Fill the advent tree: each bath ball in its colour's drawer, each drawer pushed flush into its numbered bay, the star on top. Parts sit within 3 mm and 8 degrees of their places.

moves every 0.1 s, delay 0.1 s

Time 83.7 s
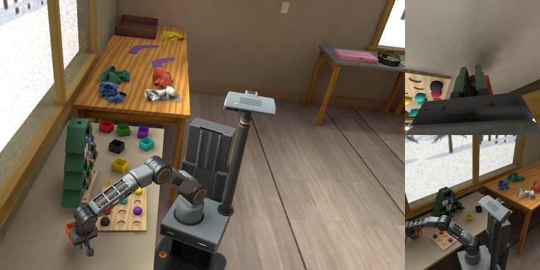C531 R419799504485597518424500435014e488729549

R517498551501485502500
R517499551501485502500
R516499552502485501500
R514499552502485501500
R512499553502485502500
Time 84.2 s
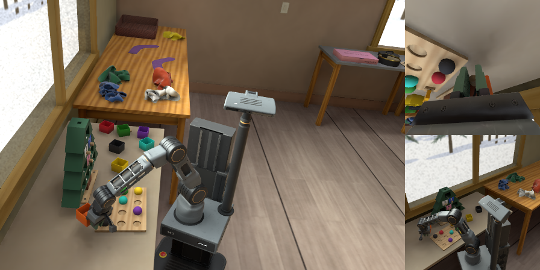C531 R426798530477596514445499416014e501714566

R511499552502486502500
R509500553502486502500
R507500553501485502500
R504499553501485502500
R500499553501485502500
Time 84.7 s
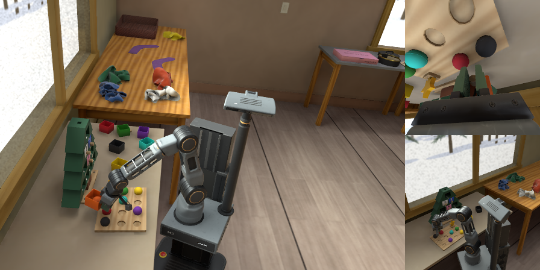C531 R431798558471595509470500405014e513708580

R497499550501485502500
R492500537501488502500
R488500522501492501500
R489500510
R494499504501498500500
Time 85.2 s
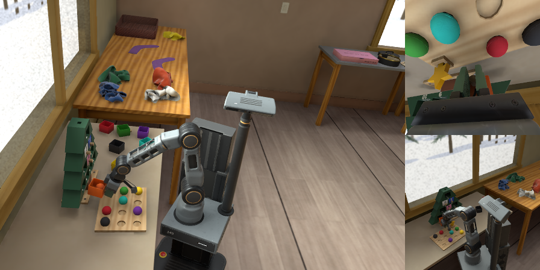C531 R428798580466594502492500400014e516707584

hold
R500500500500500501500
R500500500
hold
hold
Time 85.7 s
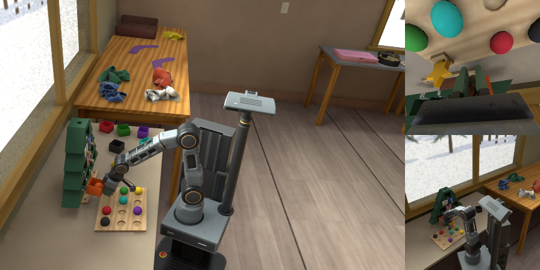C531 R426798581466594502493500400014e515707585

hold
R495500500500499500500
R490500500499498500500
R489500500
R493500500
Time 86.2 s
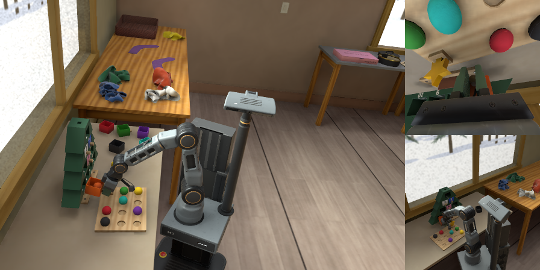C531 R424797580466594501495500400014e513707585

R495501498
R496503496
R495502497
R494500500
R493498502500497497500
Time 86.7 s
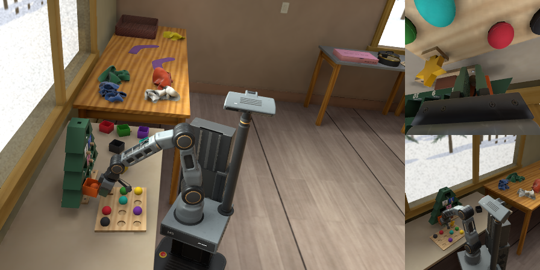C531 R421798580466594501494499400014e510708584

R494497503500496496500
R496498502500497497500
R499499500
R500500499500500499500
hold
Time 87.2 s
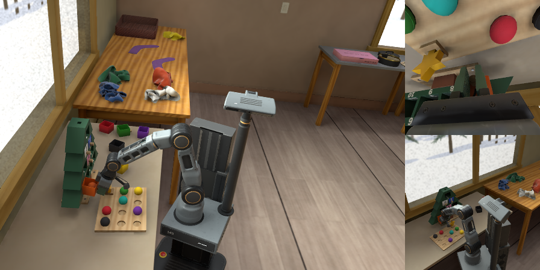C531 R419797581469595500498499400014e508709584

hold
R490497503500495497500
R481495507500491495511
R475494506500493501500
R476493503500498510500
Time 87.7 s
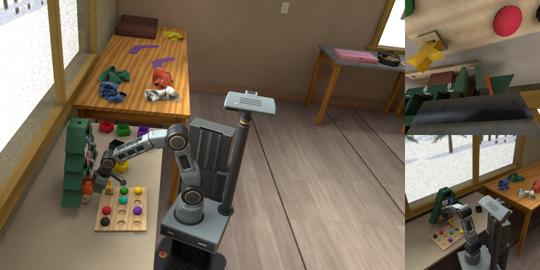C531 R414796582474596498505499400014e504710585

R475492500500501516500
R476492500500501516500
R483496500500500511500
R490499500
R494500500500500502500
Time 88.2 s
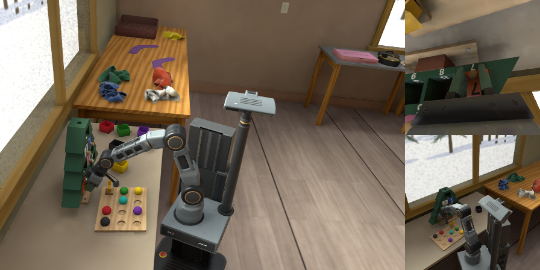C531 R403793582454589497505499400025e501711585

R496500500
hold
R497500500
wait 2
R509500500500500498500
R523500499500500497500
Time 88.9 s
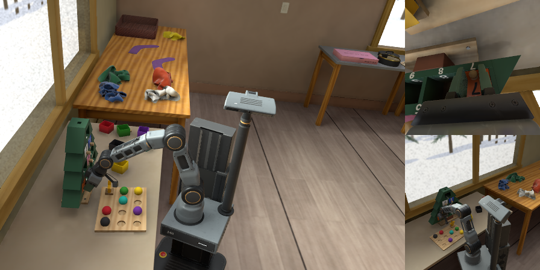C531 R402793582454589497505500400025e501711585

R538500495500500495500
R546499489500500493500
R548498482500500492500
R550497477501500492500
R549497473500500492500
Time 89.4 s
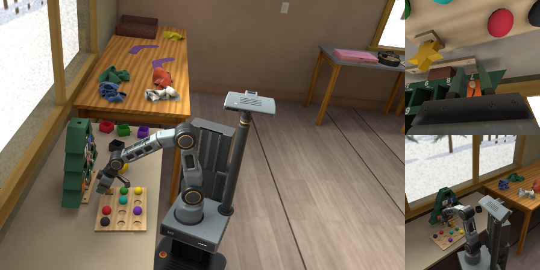C531 R421793578462592498505499400025e514707585

R549497470500500491500
R547496469500500491500
R547496468500500491500
R547496469500500491500
R545496471500499492500
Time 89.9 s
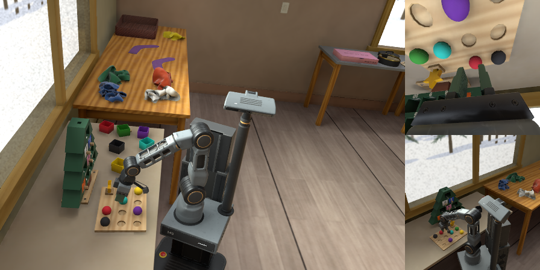C531 R446791564475597499505500400025e531706586

R537497476500499493500
R527498483500500494500
R515499491
hold
R501500499
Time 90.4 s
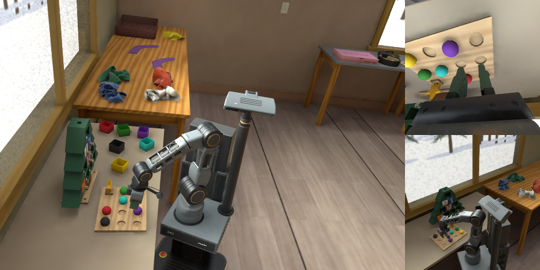C531 R463789554485599499505500400025e539707591

hold
hold
B495500497
R499500500 B487500491
B477500482
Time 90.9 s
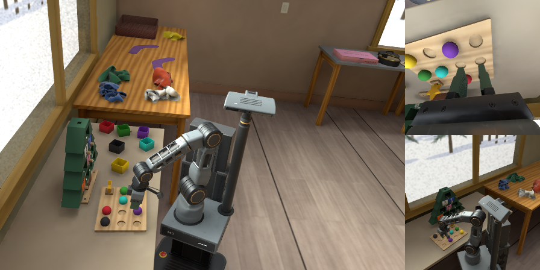C531 R463790554485599499505500400025e539707591

B468501474
B460501468
B452502464
R500500501 B444502460
B438503454
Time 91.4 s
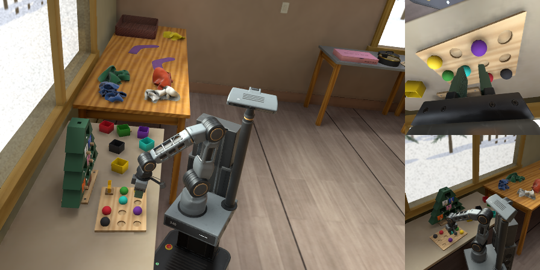C531 R466790577485599501496500400025e544707607

B434503452
B431503449
B429503448
B427504445
B428504446
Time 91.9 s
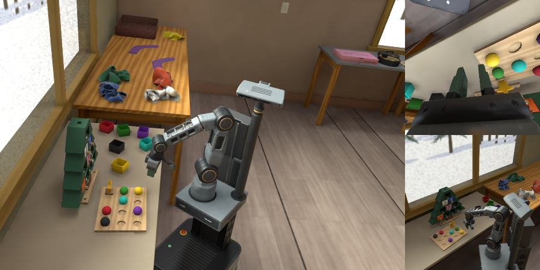C531 R477790622486599503478500402025e560707637

B429504449
B432503452
B436503454
B441503457
B448502461
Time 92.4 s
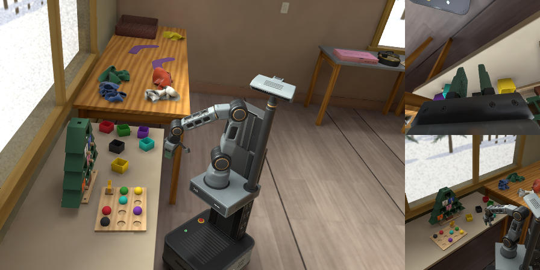C531 R497790665486599506460500408025e581707664

B456502469
B464501475
B472501480
B481501488
R500500499 B492501493
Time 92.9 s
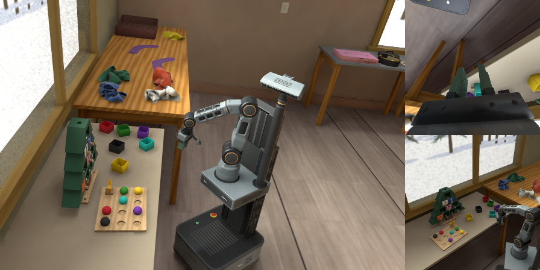C531 R513790689487599507450500413025e596707679

B502501493
R499500499 B513500483
B524500467
B534499451
R499500500 B542498438
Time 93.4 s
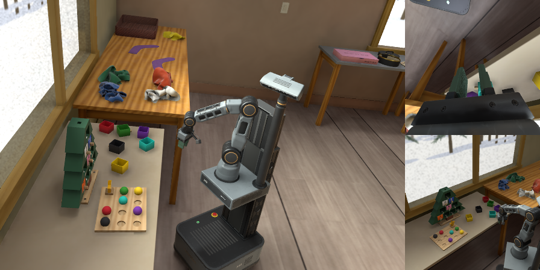C531 R511789691487599508447500415025e594707677

B549497429
R500500501 B555496423
B558496420
B559495418
B559495420
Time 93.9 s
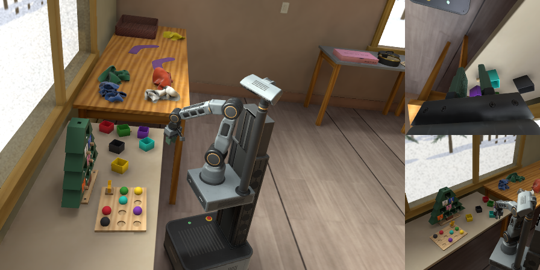C531 R492789699490599511428500431025e569707665

B557495423
B552496432
B545497442
B536497454
R500500500 B527498466
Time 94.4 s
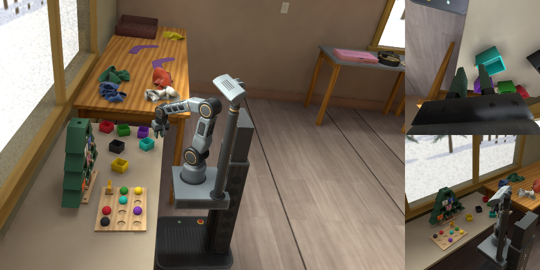C531 R474790712493599513412500452025e540707660

B516498480
hold
R501499499
hold
hold
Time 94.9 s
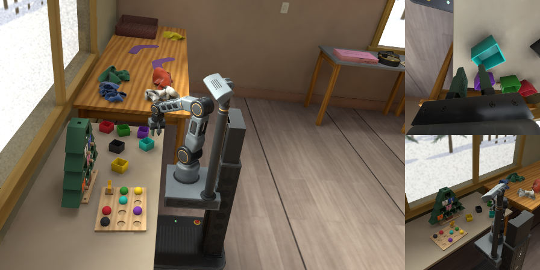C531 R469789716494599513409500458025e531707660

hold
hold
R499501489500500500527 B500500500
R497502475499500500500
R496503460498500499500
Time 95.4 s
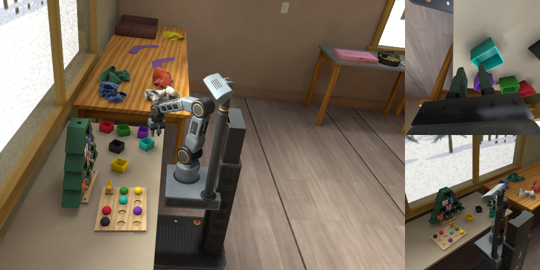C531 R469790713494599513409500458026e532707659

R495503452
R495504448498500499500
R494504446
R494504446497500499500
R494504445497500499500
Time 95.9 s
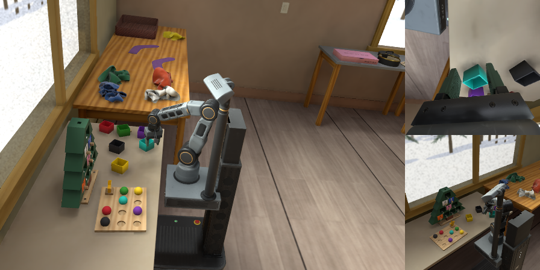C531 R467792688495599511409501458052e543709660

R494505446497500499500
R495505445497500499500
R495504446497500499500
R494504446497500499500
R494505445497500499500
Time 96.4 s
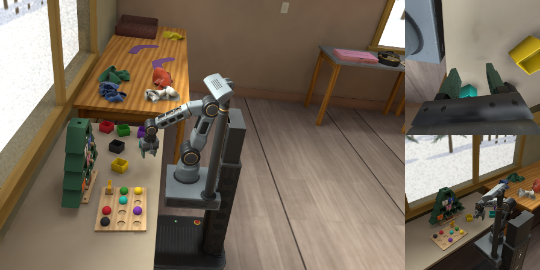C531 R465794660497600508409501458052e543708669

R494505445497500499500
R495504446497500499500
R494504446497500500500
R494504445497500500500
R494504445497500499500
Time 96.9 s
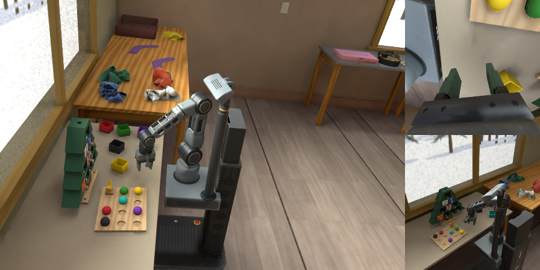C531 R463796632498600504409500458052e529706670

R494504446497500499500
R494505449497500499500
R496504459
R497502471498500499500
R498501484
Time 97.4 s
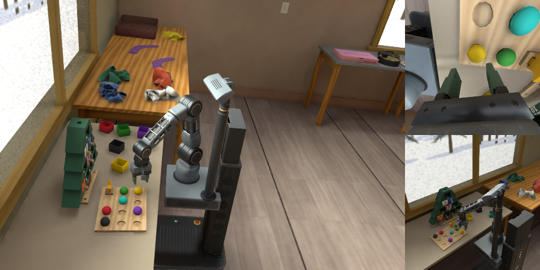C531 R462798608500600501409500457052e516707659

R498501493
R499500498
hold
R500500499
hold
R500500500
hold
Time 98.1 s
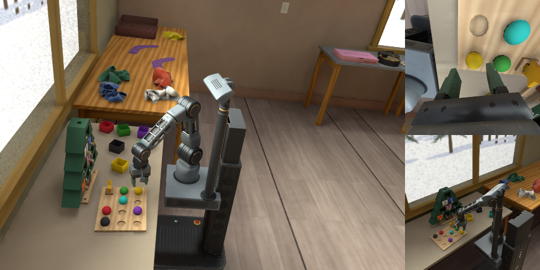C531 R461798605500600500409500457052e513707657

hold
R499509500
R498518500
R498524500
R499524500500500501497
R499521501
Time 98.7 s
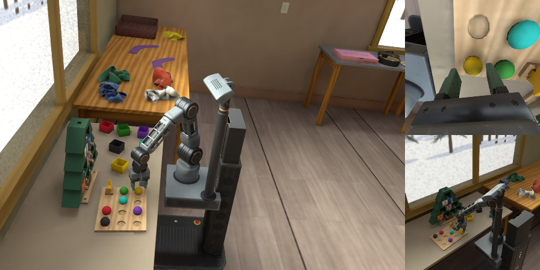C531 R461805605500600500409500457052e511708654

R499515500
R500509500
R500503500500500500496
R500500501500500500497
hold
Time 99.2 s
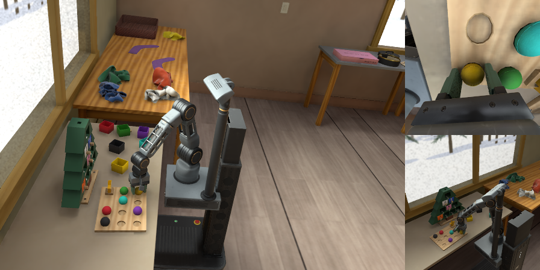C531 R460811605500600500410500457046e508709651

R500499500500500500497
hold
R500500500500500500497
R500500500
hold
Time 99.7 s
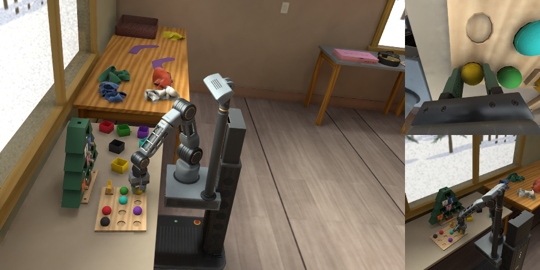C531 R460811605500600500409500457042e508709651

R500498500500500500497
R500489500
R499478500
R497465504
R493458511
R486462522
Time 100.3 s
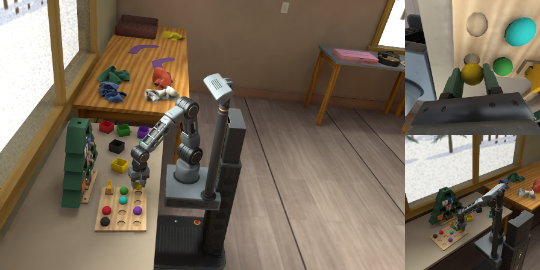C531 R459800606499600500410500457041e511708655

R480473532
R475486539
R474496542
R473501543
R472502544
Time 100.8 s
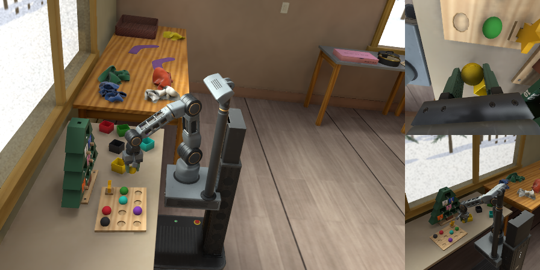C531 R448790623500600500409500457041e515706662

R472502545
R472502545
R472502544
R474503541
R480502532
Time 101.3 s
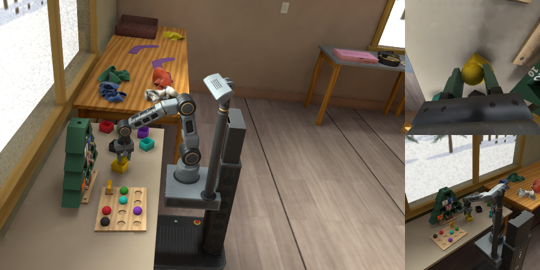C531 R433791646500600500409500458041e509707663

R486501522
R492501512
R496501506
hold
R500500500
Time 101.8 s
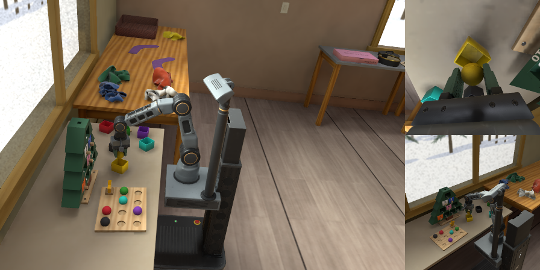C531 R427791654500600500409500457041e504708664

hold
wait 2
R500508500
R500516500
R500522500
R500521500
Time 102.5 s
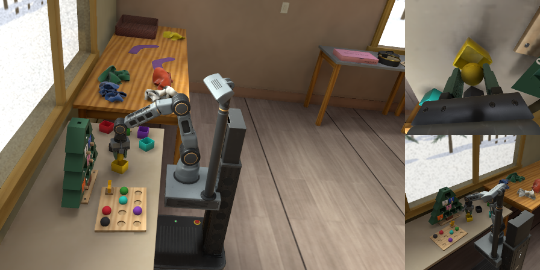C531 R427796654500600500409500457041e503709664

R501518500
R500513500500500499507
R500507500
hold
hold
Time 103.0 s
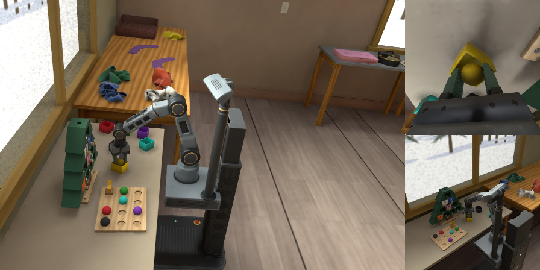C531 R427803654501600500409501457041e499710663

hold
hold
hold
hold
R500488500500500500504
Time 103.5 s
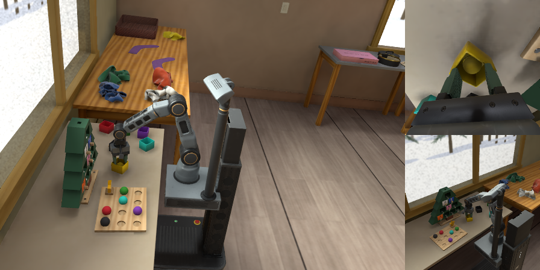C531 R427803654501600500409501457048e499710663

R500476496
R498470483
R496474468
R495485454
R496495447
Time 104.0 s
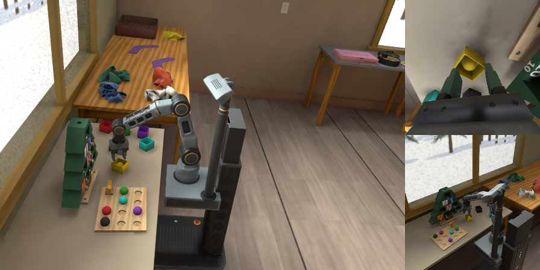C531 R427791645500600500409501457049e502709662

R496501444
R496501443
R497502443499500501500
R497502443
R498503443
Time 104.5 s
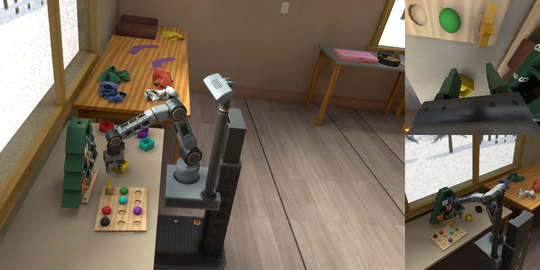C531 R426791616500600500409500457052e497712653

R498504443
R499504443
R500504443
R501505444
R502506443
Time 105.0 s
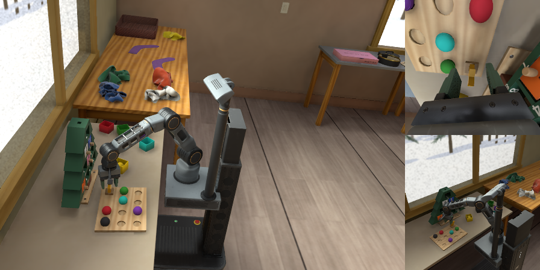C531 R427793586500600500409500458052e490719639

R502506444
R502507444
R503507445
R504507447
R504506457
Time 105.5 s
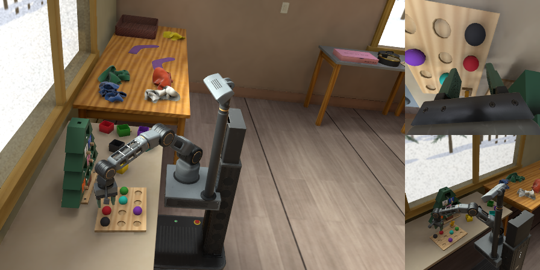C531 R429796557500600500409500458052e484733622

R502505471
R501502484
R500501493
hold
hold
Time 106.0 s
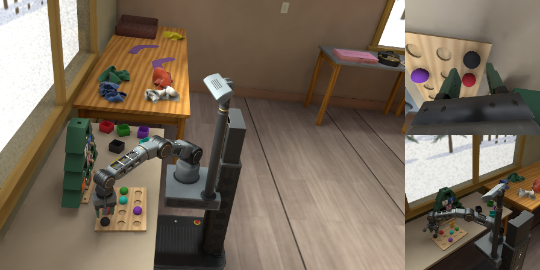C531 R430797546500600500409500458052e482744613

hold
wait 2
R500509500
R500518500
R501524500
R501523501500500500497
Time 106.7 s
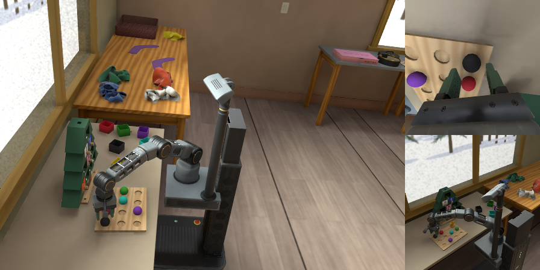C531 R430802546500600500409500458052e482745612

R501520501
R500516501
R500509500
R500503500500500500497
hold
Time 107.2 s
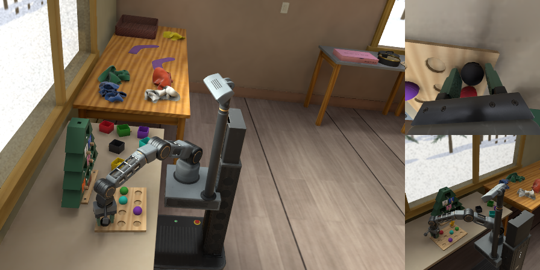C531 R431810546500600500409500458046e482746612

R500499500500500500497
hold
R500500500500500500497
R500500500
R500500500500500500497
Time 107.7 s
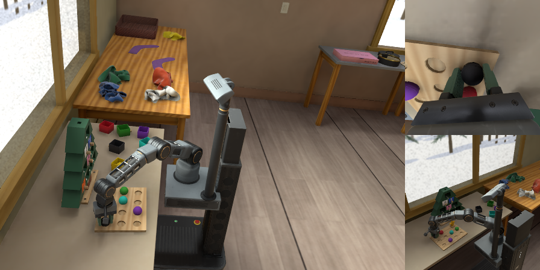C531 R431810546500600500409500458040e482746612

hold
R500498500
R500488500
R500474501
R499460505
R498452512
R497456525
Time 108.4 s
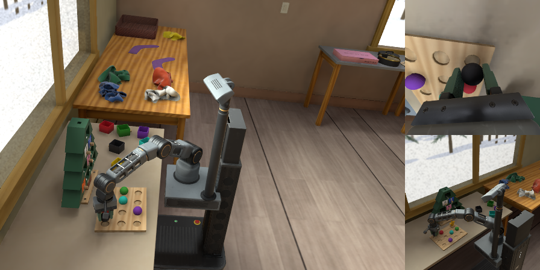C531 R431801547500600500409500457040e483744613

R497464539
R497478549
R496489553
R496497555
R496499556
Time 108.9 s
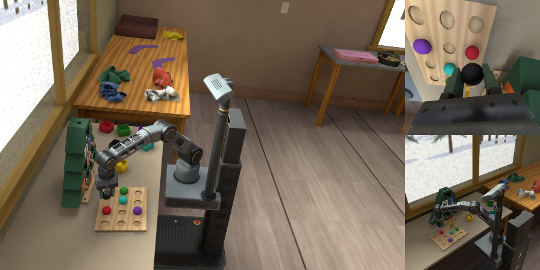C531 R428785567500600500409499458040e487727627

R496499556
R496499555
R496500555
R496500556
R496500556
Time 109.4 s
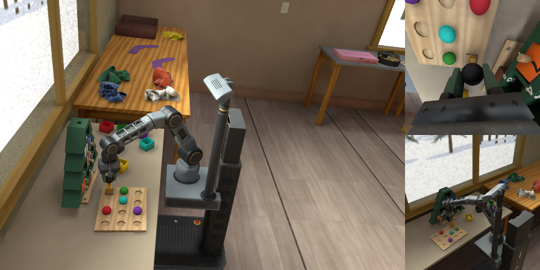C531 R425785595500600499409499458040e492716643

R495500555
R496501555
R496501556
R496502555
R495502555
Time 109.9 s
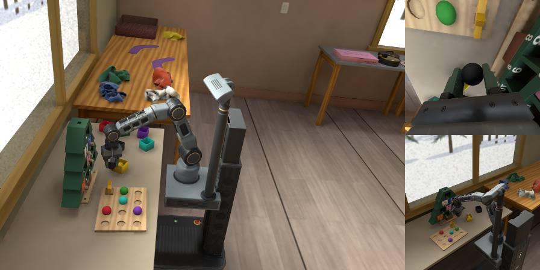C531 R422786624500600499410499457040e497711655

R495502555
R496503556
R496503556
R496503556
R496503556
